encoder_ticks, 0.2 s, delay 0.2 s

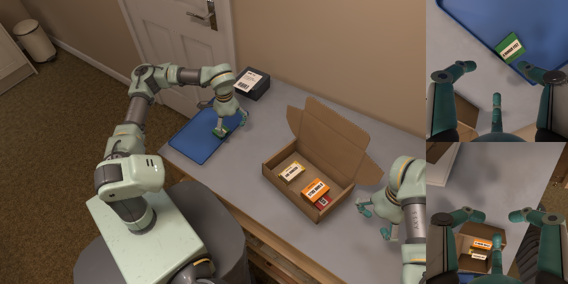R joints 110 47 -103 89 -114 113 12, 532 -311 136, 0 0 -100, -99 16 0, 44, tips 0 -30 132, 26 15 133, -26 15 133. L joints 95 53 -85 110 -125 119 102, 463 272 92, 0 0 -100, 10 100 0, 82, tips 0 49 146, 42 -25 147, -42 -24 146. Torso joints 245. Base. Camera 62 -367 978, 27 55 -79, 79 -59 -14
3304,2587,873,3055,755,3329,2186,44,0,-30,132,26,15,133,-26,15,133,3126,2648,1081,3299,624,3407,3203,82,0,49,146,42,-25,147,-42,-24,146,245,0,0,2048

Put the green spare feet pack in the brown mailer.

3303,2586,872,3053,755,3329,2185,45,0,-31,133,26,15,133,-26,15,133,3119,2734,1080,3306,609,3416,3238,82,0,49,147,42,-25,147,-42,-25,146,245,0,0,2048
